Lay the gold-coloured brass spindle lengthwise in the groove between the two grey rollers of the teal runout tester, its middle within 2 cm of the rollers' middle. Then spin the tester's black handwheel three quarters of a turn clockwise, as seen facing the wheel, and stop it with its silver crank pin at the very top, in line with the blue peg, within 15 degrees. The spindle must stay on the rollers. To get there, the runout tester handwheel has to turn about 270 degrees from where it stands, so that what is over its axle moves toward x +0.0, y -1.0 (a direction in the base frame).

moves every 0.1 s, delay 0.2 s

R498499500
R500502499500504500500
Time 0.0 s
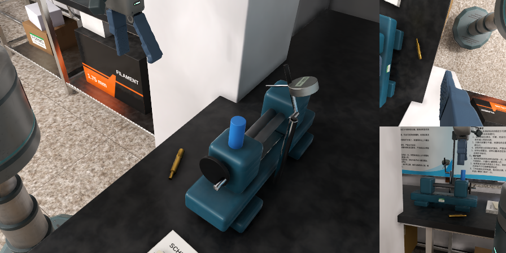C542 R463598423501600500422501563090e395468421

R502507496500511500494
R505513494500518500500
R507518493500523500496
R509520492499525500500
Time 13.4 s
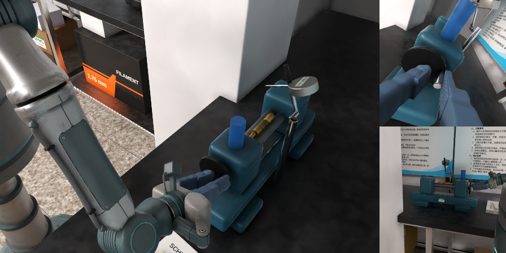C542 R520639362566533567575474439022e432543355

hold
hold
R498499500
hold
hold
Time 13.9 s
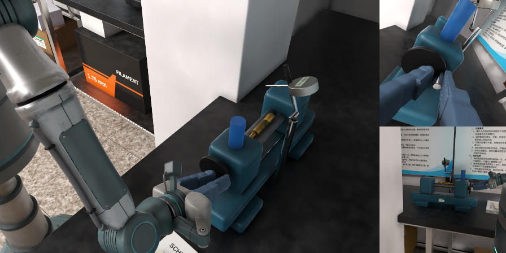C542 R520639362566533567575474439013e432543355

hold
R498502500
R498506500
R498510500
R497513501
R495514502
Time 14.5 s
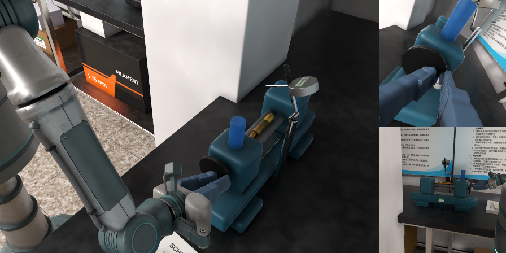C542 R520640362566533567575474439014e432544355

R492514505
R489513507
R486511510
R483507512
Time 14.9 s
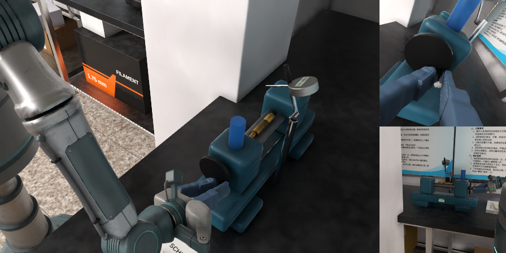C542 R520646362566533567575474439014e433548354

R483502512
R485499511
R486496511
R487493511
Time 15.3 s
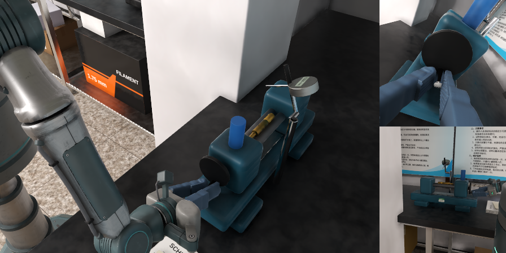C542 R515650366566533567575474439013e433548354

R488490510
R490488508
R492487506
R494486505
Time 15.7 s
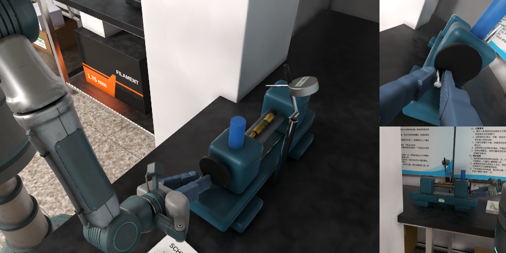C542 R510648370566533567575474439013e432543355

R495485504
R497484502
R499484501500500500507
R501485500
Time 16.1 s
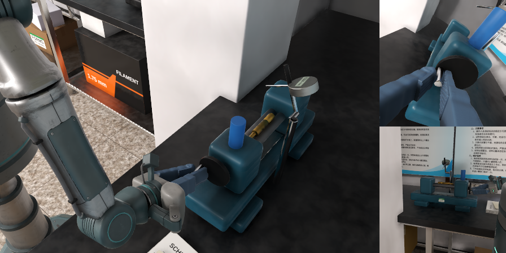C542 R508643371566533567575474439014e431538355

R503486498
R505487496
R507488495
R508491494
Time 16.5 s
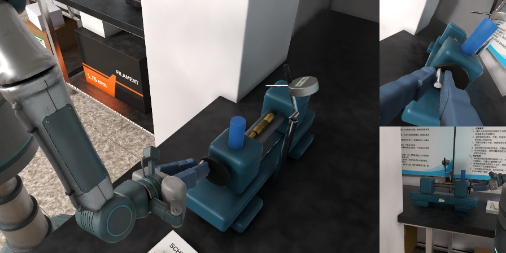C542 R509638370566534567575474439013e430534356

R508494494
R507497495
R506498496
R505498497
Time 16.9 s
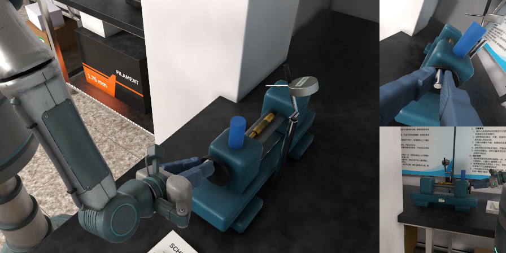C542 R512635368566534567575474439013e430533356

R503499498
hold
R501499500
hold
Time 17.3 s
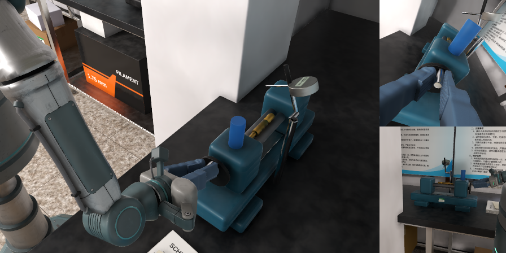C542 R513635367566534567575475439013e430534356

hold
hold
R499499501500500500500
hold
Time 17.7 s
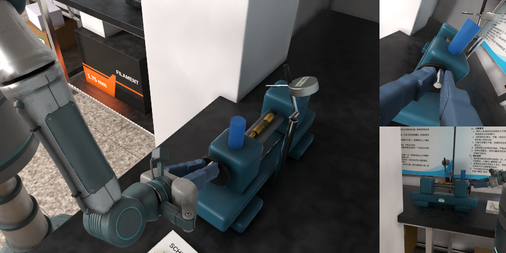C542 R514635366566534567575475439013e430535356

hold
hold
R499499501500500500512
hold
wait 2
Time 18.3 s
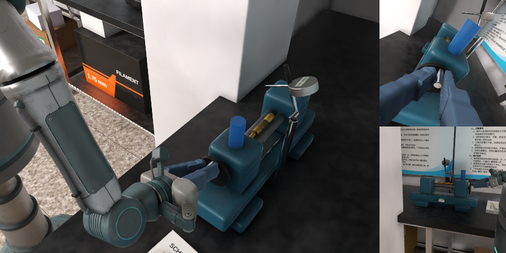C542 R514635366566534567575475439013e430534356

R498497498500500500510
R494494490500500499500
R488489481500500499513
R480485474
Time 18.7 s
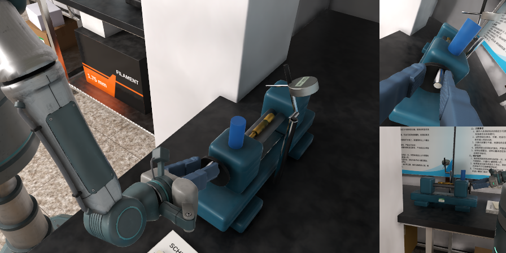C542 R514635366566534567575475439036e430534356

R474483471500500500506
R476486475
R483491483
R492495493
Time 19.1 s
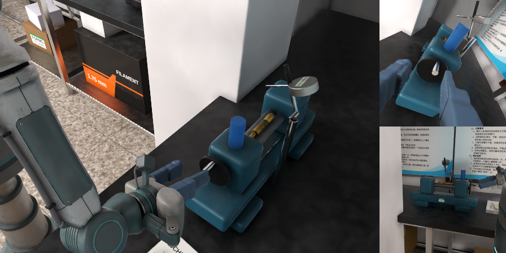C542 R506630356566533567575474439054e424531351

hold
hold
hold
hold
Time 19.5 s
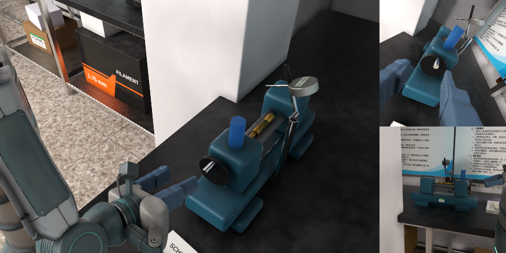C542 R502627352566533567575474439054e421530348

hold
hold
hold
hold
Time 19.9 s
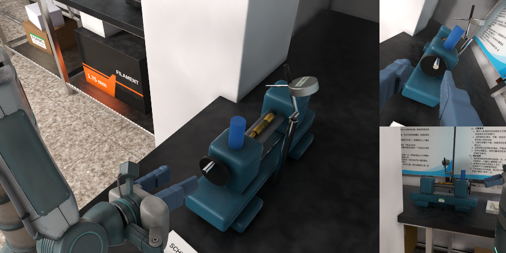C542 R502628352566533567575474439054e421530348

hold
hold
hold
hold
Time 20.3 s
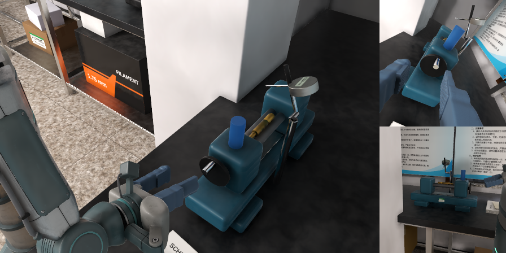C542 R502628352566533567575474439054e421530348

done
